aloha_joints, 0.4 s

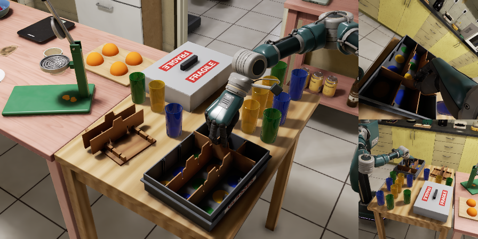R joints 74 55 -85 119 90 -49 -17, 431 -38 90, -1 6 -100, 23 97 6, 0, tips 14 40 124, 24 51 126, 4 52 124, -10 42 57, -20 38 54. Torso joints 633. Camera 130 726 832, 39 -67 -63, -87 -50 0
[1.293, 0.957, -1.479, 2.082, 1.572, -0.852, -0.298, 0.00, 0.014, 0.040, 0.124, 0.024, 0.051, 0.126, 0.004, 0.052, 0.124, -0.010, 0.042, 0.057, -0.020, 0.038, 0.054, 0.633]

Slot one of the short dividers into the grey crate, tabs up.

[1.272, 0.952, -1.487, 2.073, 1.553, -0.836, -0.304, 0.00, 0.016, 0.057, 0.118, 0.021, 0.042, 0.122, 0.004, 0.046, 0.121, -0.010, 0.041, 0.057, -0.020, 0.037, 0.054, 0.633]
